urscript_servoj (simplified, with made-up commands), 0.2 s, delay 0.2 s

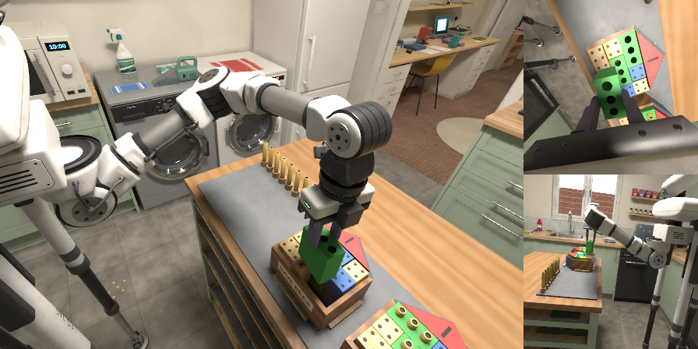R joints -6 115 79 92 64 99 8, 594 -352 213, 0 1 -100, 99 -16 0, 39. Torso joints 607. Base. Camera 316 -536 606, 45 63 -63, 83 -55 4
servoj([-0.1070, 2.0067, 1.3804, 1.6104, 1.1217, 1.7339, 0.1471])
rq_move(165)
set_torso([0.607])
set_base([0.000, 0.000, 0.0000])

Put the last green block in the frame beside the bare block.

servoj([-0.0292, 1.9789, 1.3945, 1.5719, 1.1541, 1.7327, -0.0291])
rq_move(190)
set_torso([0.606])
set_base([0.000, 0.000, 0.0002])
